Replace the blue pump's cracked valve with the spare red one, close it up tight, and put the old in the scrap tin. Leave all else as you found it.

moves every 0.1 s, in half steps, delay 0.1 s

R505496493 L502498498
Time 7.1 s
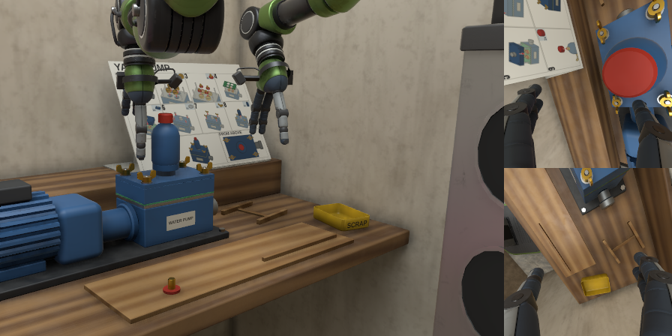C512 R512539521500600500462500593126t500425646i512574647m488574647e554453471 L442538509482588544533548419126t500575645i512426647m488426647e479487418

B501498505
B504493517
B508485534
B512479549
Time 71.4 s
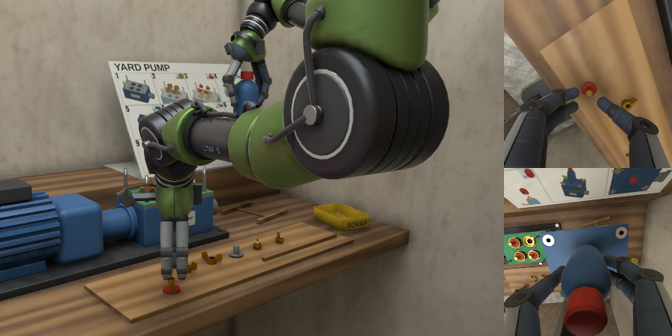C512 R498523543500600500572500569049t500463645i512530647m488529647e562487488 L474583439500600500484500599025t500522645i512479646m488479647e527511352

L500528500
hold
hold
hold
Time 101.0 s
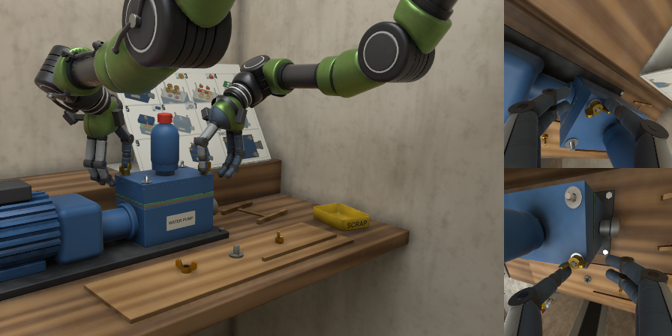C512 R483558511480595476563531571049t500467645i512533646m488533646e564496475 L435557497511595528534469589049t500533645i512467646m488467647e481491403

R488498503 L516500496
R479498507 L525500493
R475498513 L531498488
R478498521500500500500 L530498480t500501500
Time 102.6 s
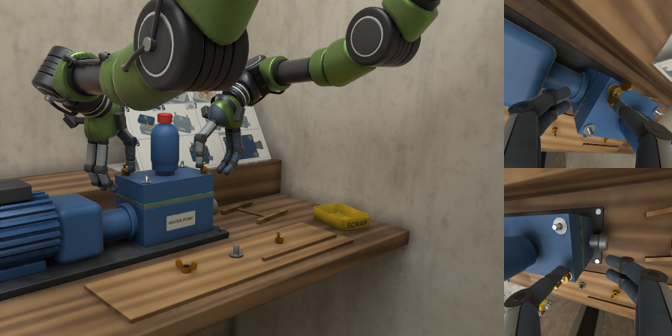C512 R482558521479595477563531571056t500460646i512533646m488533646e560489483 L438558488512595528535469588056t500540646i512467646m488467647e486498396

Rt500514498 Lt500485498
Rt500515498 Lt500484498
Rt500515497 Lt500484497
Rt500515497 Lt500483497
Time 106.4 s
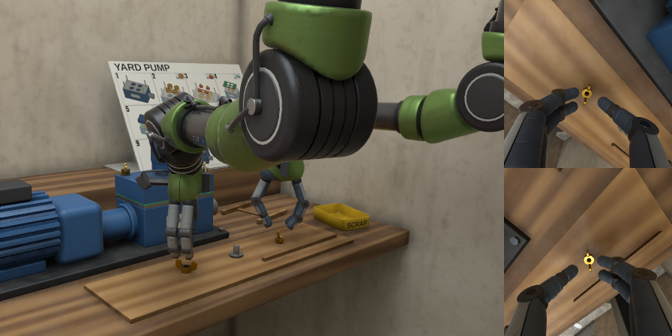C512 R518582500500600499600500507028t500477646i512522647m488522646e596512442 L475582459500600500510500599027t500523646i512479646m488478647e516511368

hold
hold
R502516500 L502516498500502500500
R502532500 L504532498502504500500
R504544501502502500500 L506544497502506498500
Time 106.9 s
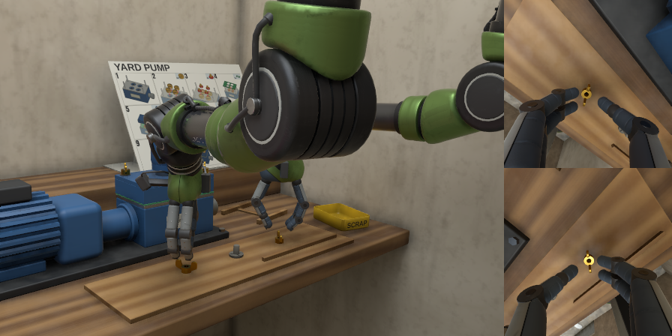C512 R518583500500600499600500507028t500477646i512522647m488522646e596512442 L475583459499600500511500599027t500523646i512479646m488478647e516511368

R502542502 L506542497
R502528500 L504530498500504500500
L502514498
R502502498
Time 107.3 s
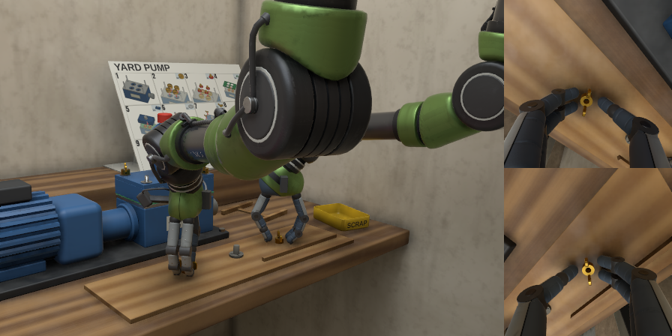C512 R518589501500600500600500507028t500477646i512522647m488522646e595511443 L476589459500600500513500599027t500523645i512479646m488478647e515511370

hold
Lt500501500
R502502500500498500500t500504500i500496500m500496500 Lt500496500i500504500m500504500
R502500500500496500500t500505500i500495500 L500500498500496500500t500495500m500505500
R502500500500494500500t500505500m500496500 L500500498500494500500i500505500
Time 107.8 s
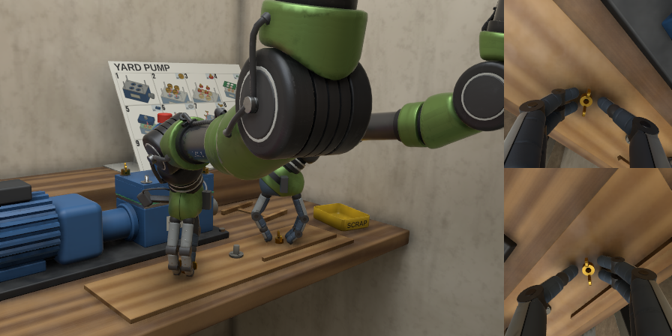C512 R518589501500600500600500507027t500477646i512521647m488521646e595511442 L476589459500600500514500599026t500522645i512479646m488478647e515511370

R502500498500498500500t500505500i500495500m500496500 L502500498500498500500t500495500i500505500m500505500
R502500498500502500500t500505500i500495500m500496500 L502500498500502500500t500495500i500505500m500505500
R502500498500504498500t500505500i500495500m500496500 L502500498500504500500t500495500i500505500m500505500
Rt500505500i500495500m500496500 L502500498t500495500i500505500m500505500
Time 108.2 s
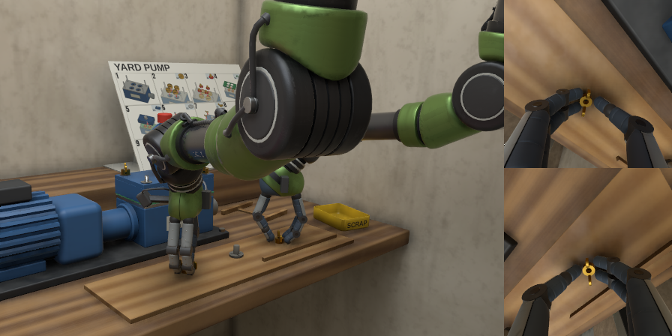C512 R518589501499600500600501508016t500483646i512515647m488516646e595512443 L476589460500600500512500599014t500516645i512485646m488484647e515511370

Rt500505500i500495500m500496500 Lt500495500i500505500m500505500
Rt500501500i500495500m500500501 Lt500499500i500501500m500501500
Rt500502499i500499499m500499499 Lt500496498i500502499m500503498
Rt500505498i500498499m500496499
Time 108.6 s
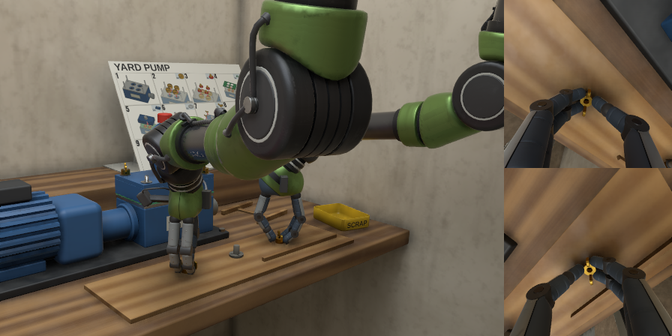C512 R518589501500600500600500507010t500486646i512511647m488514647e595511443 L476589459500600500513500599009t500514646i512488647m488487647e515511370

Rm500496498 Lt500494498i500504498m500505498
L502498498i500504499
Ri500497499
R504498498m500497499
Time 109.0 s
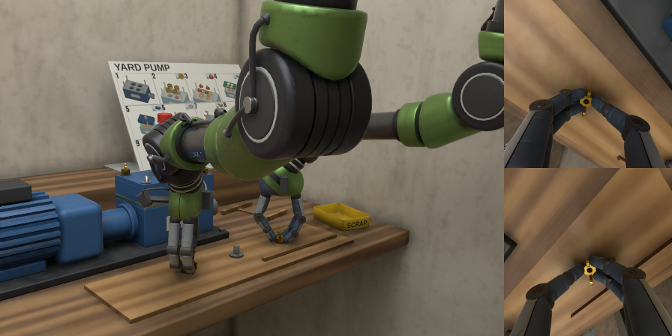C512 R518589501500600500600500507009t500486646i512511647m488514646e595511443 L476589459500600500513500599008t500513646i512488647m488487647e515511370

L500496500
R502494500 L500494500
R500478500 L500484500
R500458500 L500474498500502500500
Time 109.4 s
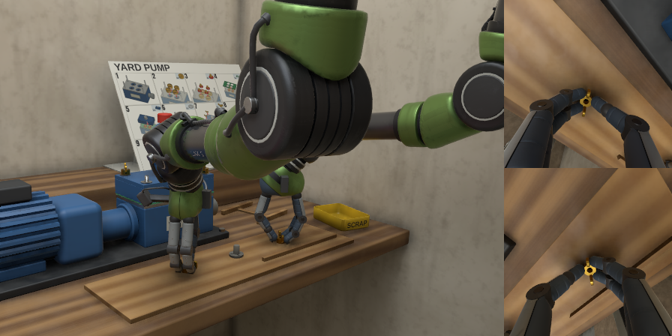C512 R518589501500600500600500507009t500487646i512511647m488514647e595512442 L476589459500600500513500599008t500513646i512488647m488487647e515511370

R502426498500496500500 L502454498500508500500
R502400498500492500500 L502438498500516500500
R502378498500490500500 L502418500500522500500
R498368500500488500500 L500404498500524500500
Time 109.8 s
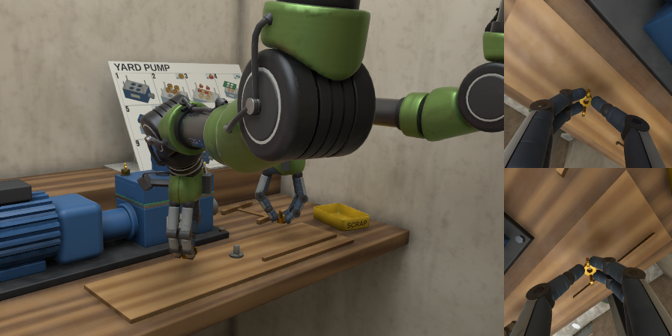C512 R518576501500600500599500510009t500487646i512511647m488514647e596512441 L476581459500600500519500598008t500513646i512488647m488487647e516511368

R487366508500488500500 L500396500500526500500
R470374516500486500500 L500394500500528500500
R440402534500486500500 L495396507500530500500
R411432549498486500500 L486402516498532500500
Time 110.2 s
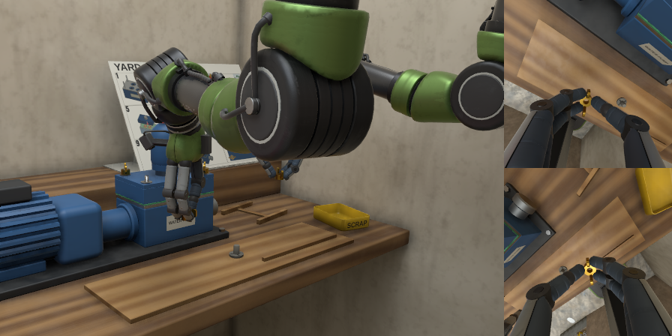C512 R515553502499600501598500518009t500487646i512511647m488514647e594511443 L476563460500600501535499594008t500513646i512489647m488487647e516511369

R391464560498486498500 L472418532498534498500
R381484565500488498500 L458436550498534498500
R381496565500488500500 L443460563500534498500
R381498565500488502500 L438478572500532500500
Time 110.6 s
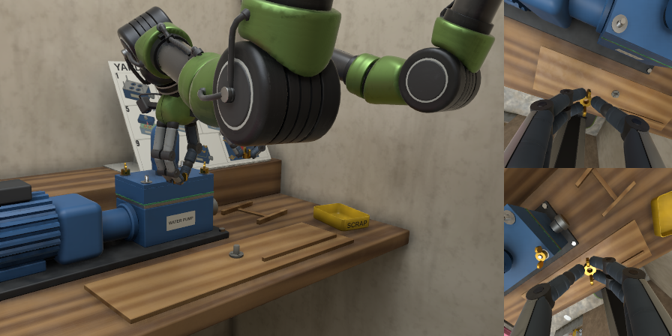C512 R496547513501600500597499525009t500487646i512511647m488514647e578507458 L470549466500600500553500585008t500513646i512489647m488487647e509510378

R382498559500486502500 L435490575500530500500
R385498548502482502500 L435496575500526500500
R397498529502474502500 L442500568500524500500
R411502513500466502500 L451504556502520500500
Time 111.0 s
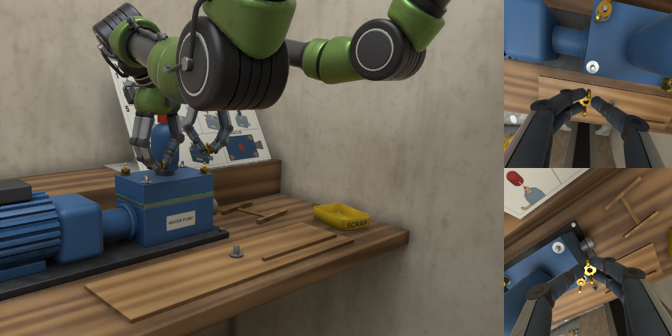C512 R476548523501600500594499535009t500487646i512511647m488514647e560495472 L459548479501600500567500574008t500513646i512489647m488487647e498503394

R436512502500468502500 L468512536502514500500
R459520497500476502500 L482516520
R483518494 L495514507
L500506500500502502500
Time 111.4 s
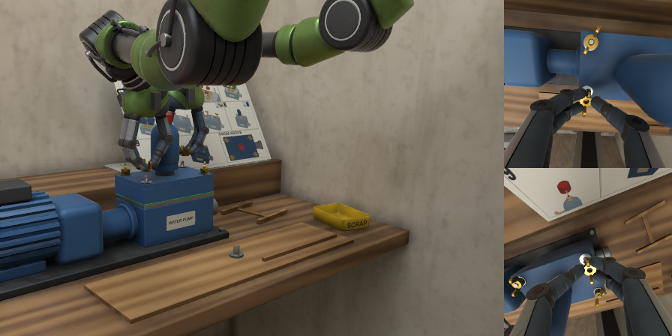C512 R464550524501600500586500550009t500487646i512511647m488514647e547483479 L453550486501600500573499569008t500513646i512489647m488487647e490496403

R502500498
hold
hold
hold
hold
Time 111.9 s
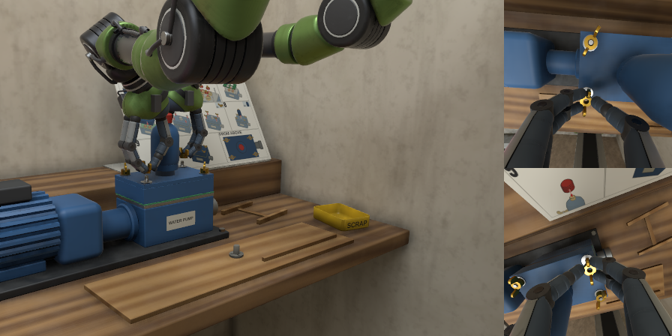C512 R464551524500600500586500551009t500487646i512511647m488514647e546482480 L453551486500600500573500568008t500513646i512489647m488487647e490496403

R500500496 L502500500
R498502496 L504502500
R498506496500502502500 L504506500
R500508498500504502500 L502508500500504500500
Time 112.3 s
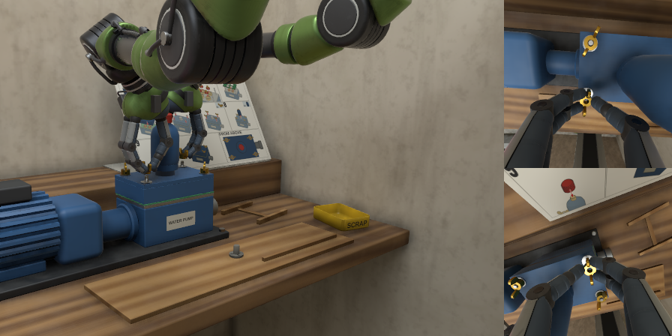C512 R463551524500600500586500551009t500487646i512511647m488514647e546481480 L453551486500600500573500568008t500513646i512489647m488487647e490496403

R502508498500508500500 L502508498500508500500
R502506498500510500500 L502508498502510500500
R502506498500512500500 L502508498500512500500
R502508498502514500500 L502508498500516500500
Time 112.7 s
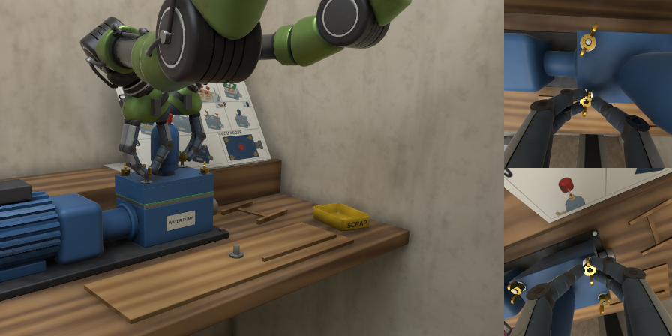C512 R463553524500600500588500548009t500487646i512511647m488514647e546482480 L453553486500600500576500565008t500513646i512489647m488487647e490495404

R502506498502518500500 L502506498500518500500
R502506498500522500500 L502506498500522500500
R502502498500526502500 L502504498500526500500
R502500498500528500500 L502502498500528500500
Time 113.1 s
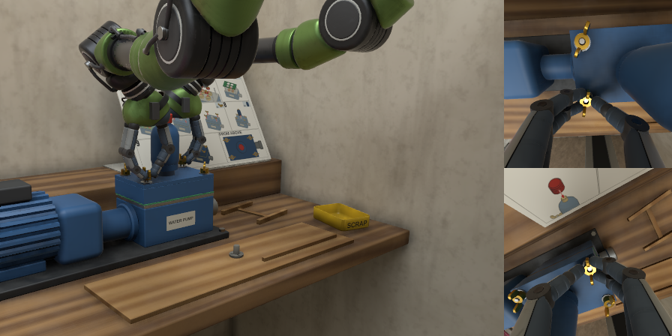C512 R463554524500600500592500538009t500487646i512511647m488514647e547483478 L453554486501600500582500557008t500513646i512489647m488487647e489494405

R502500498500522500500 L501502496500522500500
hold
hold
Rt500503499i500498499
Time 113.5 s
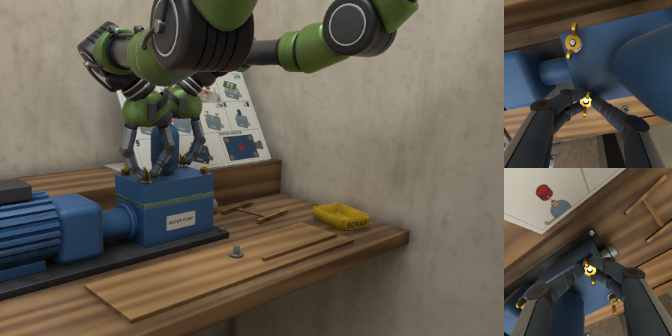C512 R463555524500600500597500526008t500487645i512510646m488514647e548485477 L453554486500600500589500546008t500513646i512489647m488487647e487492407

hold
R502500498500500502500t500502499i500499499m500497499 L502502498500498498500t500497499m500503500
R508500499497498510500t500501500i500499500m500499500 L497502494505492491500t500499500i500501500m500501500
R514500502494496519500t500499500i500501500m500501500 L493502489510486485500t500501500i500499500m500499500
R521504503491492527500t500498500i500502500m500502500 L488506483517480476500t500502500i500498500m500498500
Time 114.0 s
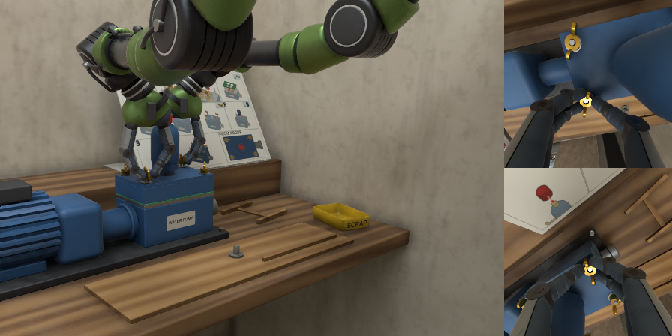C512 R463555524498600500597502526009t500487646i512510646m488514647e549486476 L453554486502600501589498546008t500513646i512489647m488487647e487492407

R523508507490492533500t500497499i500504500m500504500 L487510479519476471500t500503500i500496500m500496500
R521510507488490536500t500498499i500505500m500505500 L489512479520474469500t500502499i500495500m500495500
R518510512490492533500t500491499i500514501m500512500 L493512477519476471500t500508499i500487500m500488500
R512506519493494523500t500484498i500520500m500518500 L497508472514482480500t500516498i500481500m500482500
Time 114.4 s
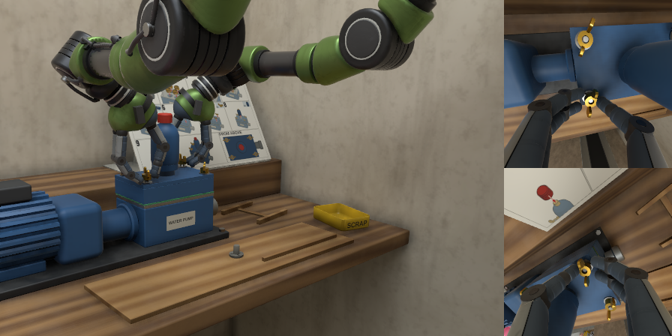C512 R465556525480598494593521530020t500478646i512513646m488517647e557491476 L451555484517598512580479556019t500521647i512486647m488484647e484494402

R511506527t500484498i500517500m500522501 L500506466t500516497i500479500m500486499
R514502535t500487498m500517501 L495500462i500488500
R524498533t500498500m500504500 L487498461t500502500i500496500m500497500
R543496525t500503501m500498500 L467498464t500497501
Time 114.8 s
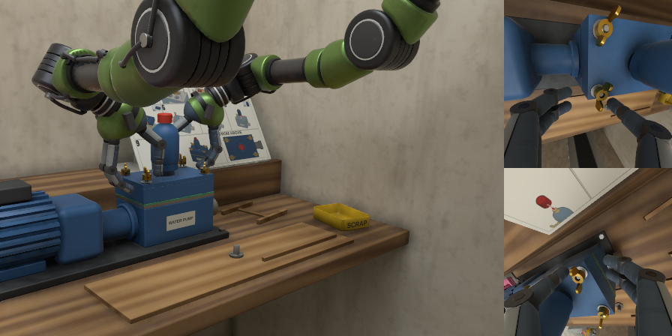C512 R467557529471595490590531531055t500462645i512532646m488536647e559491480 L451557479524595520573469560053t500538644i512467646m488468646e485497396

R558496509t500505501m500496500 L450498474
R560498482t500506501 L442498501t500495501
R549500456t500507500 L447498531t500494500
R512500434t500506500 L477498559t500495500
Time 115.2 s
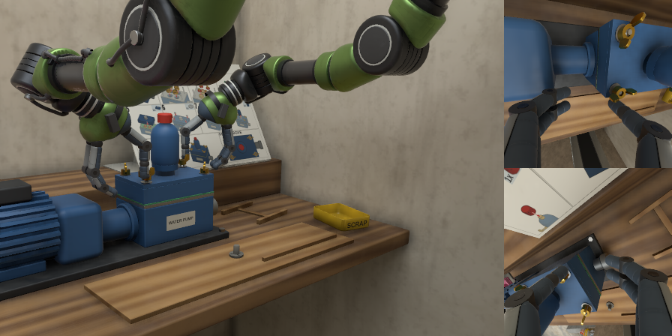C512 R475556532470595490590531531054t500463646i512533646m488534647e564494478 L444557475524595520573469560053t500538646i512467647m488467647e481495396

R474500435 L513498569t500497500
R439498463 L552498546
R430500501 L572498511t500501500
R449498543t500497500 L564500466t500503500
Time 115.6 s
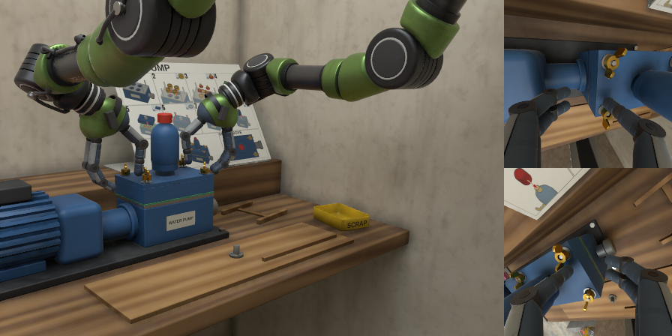C512 R473557522471595490590531531046t500470645i512533646m488533647e566498472 L443557485524595519573469560046t500530645i512467647m488467647e477489404

R482496565t500496500 L536500435t500504500
R530496563t500496500 L489500429t500504500
R563496541t500497500 L453500445t500502500
R574498497 L432498488
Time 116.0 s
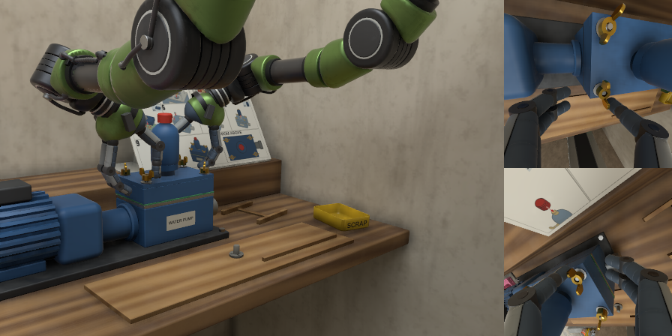C512 R468557531471595490590531532050t500466645i512533646m488533647e559490481 L450557478524595520573469561051t500535646i512467647m488467647e485498395

R559498456 L437498530
R518500431t500503500 L471496560t500497500
R475502431 L511496569t500497500
R441500461t500502500 L552498546
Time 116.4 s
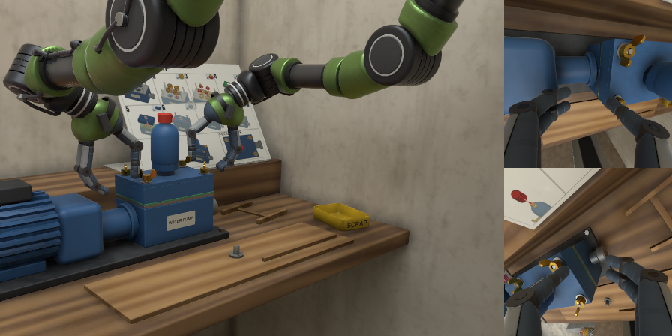C512 R478557527470595490590531531051t500465645i512533646m488533647e568498474 L440557480524595520573469560050t500534645i512467647m488467647e476490401

R430500501 L572498511
R449496543t500498500 L562500466
R482496567t500497500 L537500437t500503500
R530496563t500497501 L489500431t500503500
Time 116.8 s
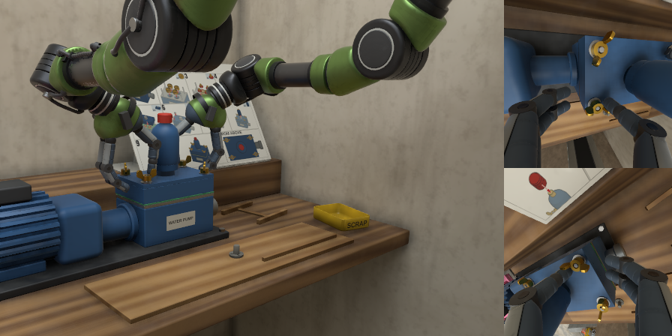C512 R467557524471595489590531531048t500468645i512533646m488533647e561494476 L449557484524595520573469561047t500532645i512467647m488467647e482494400

R563498539t500498500 L453500445t500502500
R574500493 L432498488t500499500
R559500456t500502500 L437498528
R518500431t500504500 L471496562t500496500
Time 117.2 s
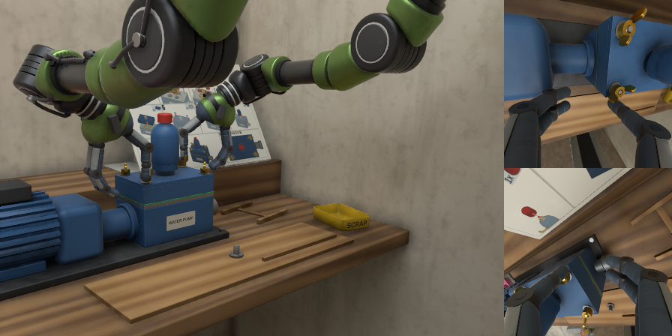C512 R475557532470595490590531531054t500462646i512533646m488533647e563493479 L444557475524595520573469560053t500538646i512467647m488467647e482496396

R475500431 L511496571
R441500461t500502500 L552498548t500499500
R430498501 L572498511
R449496543t500498500 L564500464t500502500
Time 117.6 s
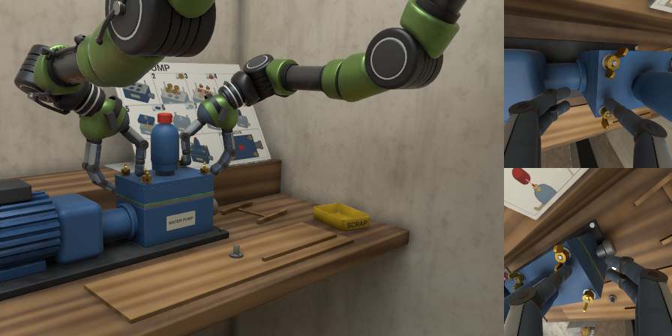C512 R473557522471595490590531531047t500469645i512533646m488533647e566498472 L443557485524595519573469560047t500532645i512467647m488467647e477489404

R482496565t500497500 L536500435t500503500
R530496563t500497500 L489500429t500503500
R563498539t500498500 L451500446t500501500
R574498495 L432498488
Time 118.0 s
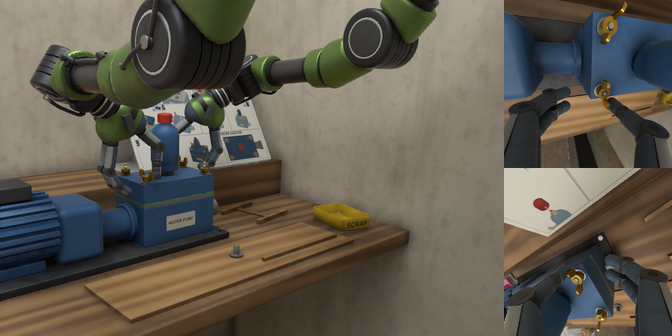C512 R468557531471595490590531532051t500465646i512533646m488533647e559490481 L450557478524595520573469561052t500536646i512467647m488467647e485498395

R559500456 L437498530
R518500431t500503500 L471496562t500497500
R477500430 L509496569t500497500
R450500458t500502500 L542498547t500499500
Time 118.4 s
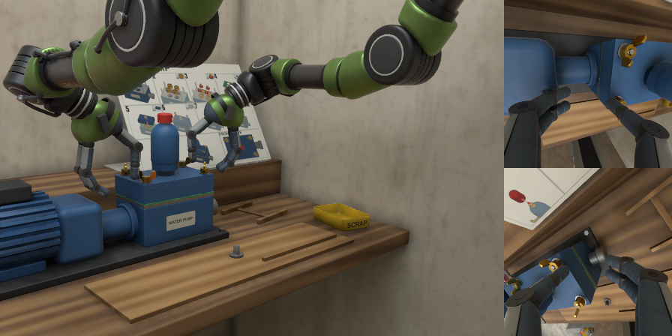C512 R478557527470595490590531531051t500465646i512533646m488533647e568498474 L440557480524595520573469560050t500534645i512467647m488467647e476490401

R448500488 L553498518
R463498507t500498500 L542500499t500502500
L524500495t500503500
Rt500497500 Lt500504500
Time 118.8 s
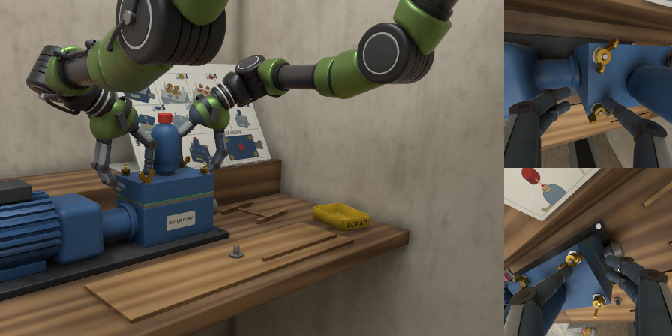C512 R470558523471595490590531531047t500469645i512533646m488533647e563496474 L447557485524595520573469561047t500531645i512467647m488467647e480491403

Rt500497500
Rt500496500 L504498498
Lt500503501
hold
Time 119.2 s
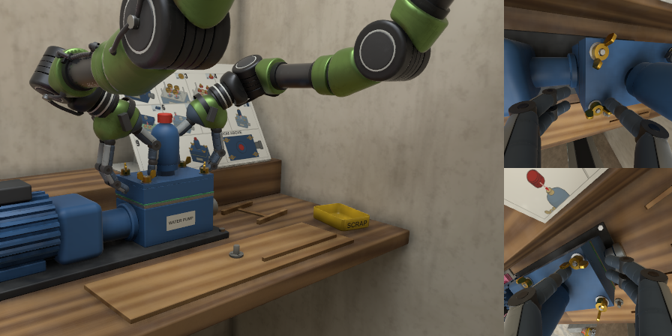C512 R469558523471595490590531532049t500467645i512533646m488533647e563495474 L448558485524595520573469561049t500534645i512467647m488467647e480492402

hold
R495498507 L511498491t500502500
R488498516 L520498481
R487496526t500498501 L523498473t500501500
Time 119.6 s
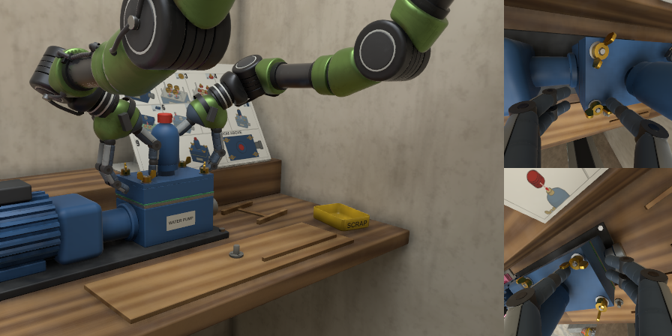C512 R469558523471595490590531532050t500466645i512533646m488533647e562495474 L448557485524595520573469561051t500535646i512467647m488467647e481492402

R494496529 L518498468
R502498530 L506498463
R510498529 L496500464t500499500
R519498522t500501500 L484500470
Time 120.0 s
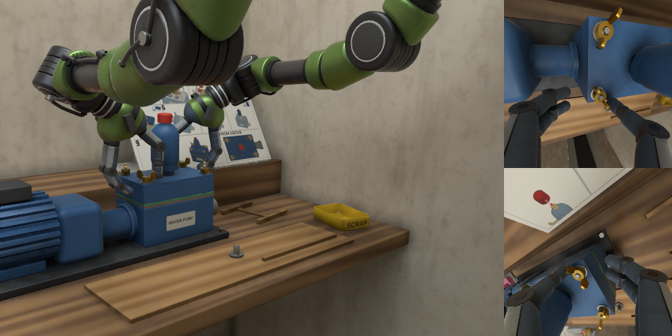C512 R467557528471595490590531532053t500463646i512533646m488533647e559491479 L451557480524595520573469561052t500537646i512467647m488467647e485497397

R528498515t500503499 L475498479
R531498506 L470498488t500496499
R530498498t500504499 L469498496
R522498495t500506499 L478496499t500493499
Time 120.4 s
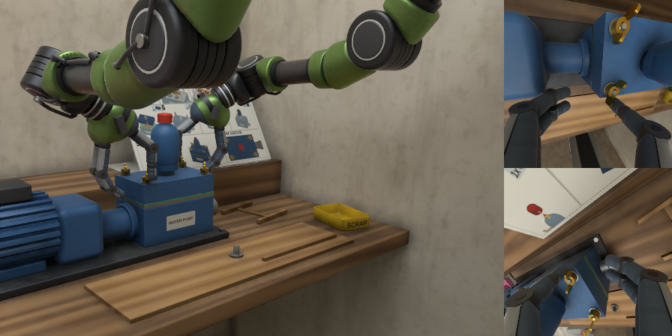C512 R470557531470595490590531531054t500462646i512533646m488533647e561491480 L447558476524595520573469560055t500539646i512467647m488467647e483497396

Rt500507499 L484496500t500491499
Rt500509499 Lt500489499
R507498495t500510499 Lt500488499
Rt500511499 Lt500486499
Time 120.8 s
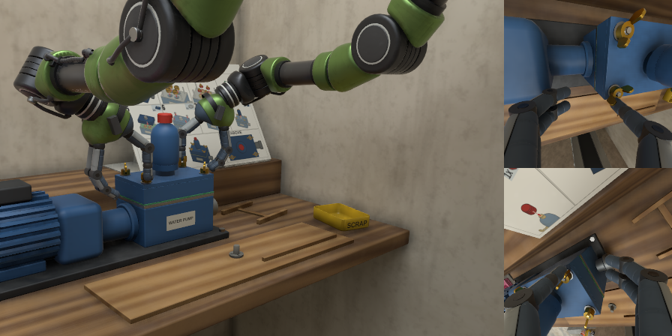C512 R472557532470595490590531531056t500460646i512533646m488533647e562493479 L446558476525595519574469559057t500541646i512467647m488467647e482496397

Rt500512499 Lt500485498
Rt500513498 Lt500484498
Rt500513498 Lt500483498
Rt500514498 Lt500482497
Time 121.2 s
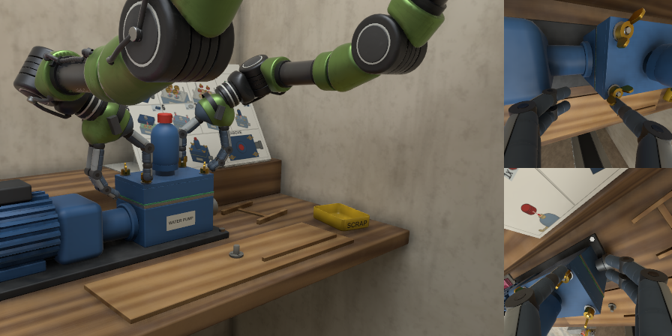C512 R472557532471595490590531531055t500461646i512533646m488533647e562493479 L446558476525595519574469559056t500540646i512467647m488467647e482495397

Rt500515498 Lt500481497
R498498496t500503499i500492500m500492500 L498496500t500480497
R484498498t500500499i500488500m500488500 L514494498t500479497
R475492497t500502499i500499500m500499500 L522488499t500480496
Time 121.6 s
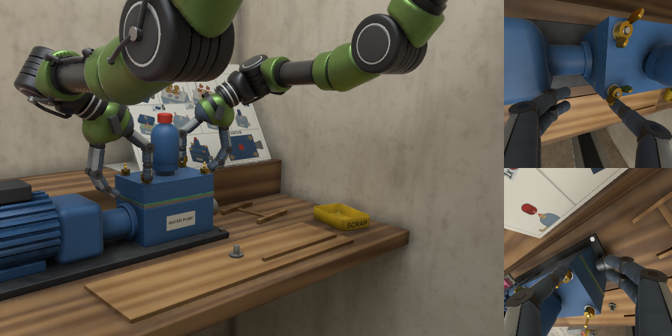C512 R472557531471595490590531531052t500463646i512532646m488532647e562492479 L446558476525595519574469559054t500538646i512467647m488467647e482496397

R475480493t500508499i500500499m500499499 L521480503t500485496
R484464488t500520496i500492497m500491497 L514464502t500493498
R496444486t500502500i500496500m500496500 L510446499500498500500t500499500
R525444475t500503501i500497501m500497501 L509446479496490502500t500504501
